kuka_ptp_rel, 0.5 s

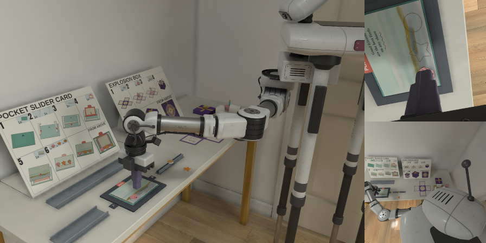R joints -80 92 87 66 90 93 124, 681 467 855, 1 1 -100, -94 35 -1, 0. Torso joints 560. Base. Camera 356 1326 1451, 19 -91 -38, -98 -21 1

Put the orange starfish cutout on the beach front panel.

PTP_REL {A1 -10.83, A2 0.52, A3 -1.51, A4 27.29, A5 -2.37, A6 0.75, A7 -16.59}
GRIP(46.2)
